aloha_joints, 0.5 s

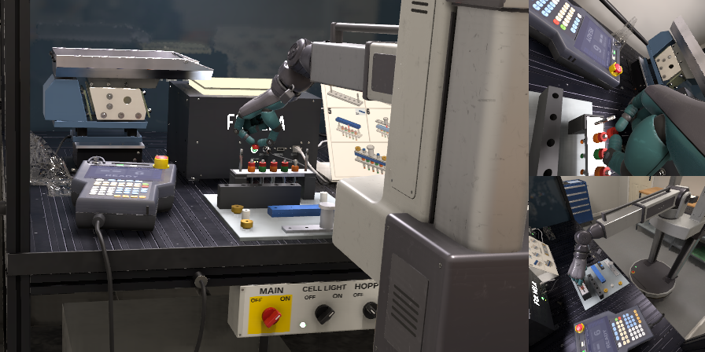R joints -3 86 227 25 -56 -62, 843 113 127, 16 -13 -98, 61 79 0, 0, tips 18 36 104, 19 58 104, 7 32 70, -8 29 65, -17 31 57. Torso joints 673. Base. Camera -930 640 509, 93 -29 -23, -28 -96 6
[-0.057, 1.505, 0.227, 0.436, -0.969, -1.076, 0.00, 0.018, 0.036, 0.104, 0.019, 0.058, 0.104, 0.007, 0.032, 0.070, -0.008, 0.029, 0.065, -0.017, 0.031, 0.057, 0.673, 0.000, 0.000, 0.000]

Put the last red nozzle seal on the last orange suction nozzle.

[0.016, 1.507, 0.218, 0.252, -0.874, -0.758, 0.00, 0.017, 0.040, 0.101, 0.020, 0.051, 0.100, 0.007, 0.032, 0.071, -0.009, 0.029, 0.063, -0.016, 0.030, 0.057, 0.673, 0.000, 0.000, 0.000]
